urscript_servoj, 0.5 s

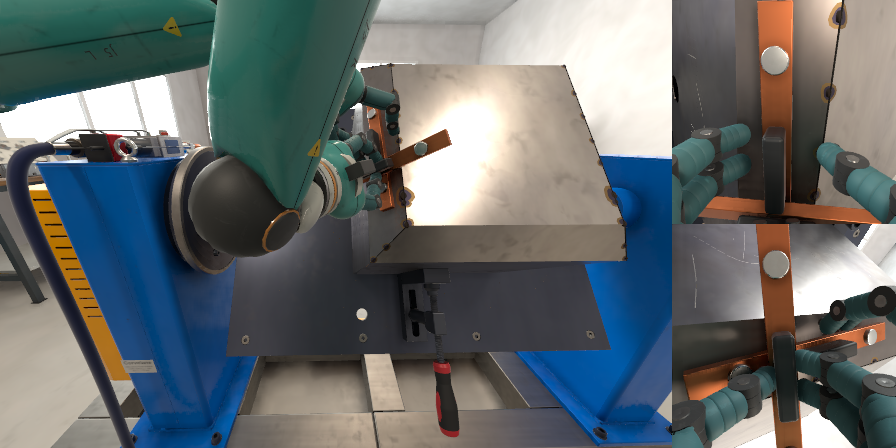R joints 131 0 -137 94 -117 97 -48, 556 -56 1023, 86 -51 1, 21 37 91, 8, tips 0 -12 144, 12 13 146, -12 13 146. L joints 78 40 -51 99 -132 48 -32, 602 -64 1073, 62 -65 -45, -51 -76 39, 46, tips 0 32 145, 12 -31 146, -12 -31 146. Torso joints 471. Base. Head 0 20. Camera 200 1 1063, 94 0 -34, 0 -100 0
servoj([2.2854, -0.0070, -2.3919, 1.6336, -2.0402, 1.6884, -0.8313]) # right
rq_move(240) # right
set_thumb([0.000, -0.012, 0.144]) # right
set_index([0.012, 0.013, 0.146]) # right
set_middle([-0.012, 0.013, 0.146]) # right
servoj([1.3594, 0.6899, -0.8911, 1.7342, -2.2981, 0.8366, -0.5601]) # left
rq_move(162) # left
set_thumb([0.000, 0.032, 0.145]) # left
set_index([0.012, -0.031, 0.146]) # left
set_middle([-0.012, -0.031, 0.146]) # left
set_torso([0.471])
set_base([0.000, 0.000, 0.0000])
set_head([-0.0011, 0.3475])

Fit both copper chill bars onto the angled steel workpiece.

servoj([2.3017, -0.0135, -2.3752, 1.6343, -2.0207, 1.7009, -0.8414]) # right
rq_move(255) # right
set_thumb([0.000, 0.007, 0.135]) # right
set_index([0.012, -0.006, 0.137]) # right
set_middle([-0.012, -0.008, 0.136]) # right
servoj([1.3588, 0.6914, -0.8903, 1.7371, -2.2989, 0.8373, -0.5589]) # left
rq_move(161) # left
set_index([0.012, -0.032, 0.146]) # left
set_base([0.000, 0.000, -0.0004])
